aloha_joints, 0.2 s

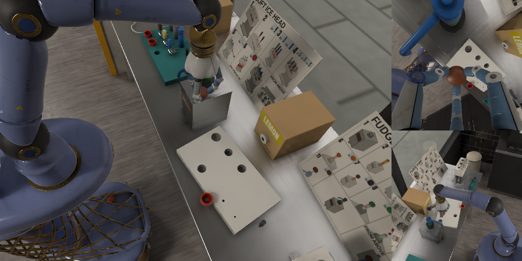R joints -12 22 -15 85 5 73 63, 540 5 267, 1 -1 -100, 40 -91 1, 33, tips 0 -25 146, 21 12 146, -21 12 146. Torso joints 585. Camera 343 -461 847, 19 50 -84, 94 -34 1
[-0.203, 0.385, -0.256, 1.484, 0.094, 1.278, 1.091, 0.23, 0.000, -0.025, 0.146, 0.021, 0.012, 0.146, -0.021, 0.012, 0.146, 0.585]

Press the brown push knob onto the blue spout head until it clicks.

[-0.226, 0.429, -0.230, 1.308, 0.091, 1.408, 1.078, 0.13, 0.000, -0.006, 0.137, -0.003, -0.002, 0.132, 0.002, -0.002, 0.132, 0.585]
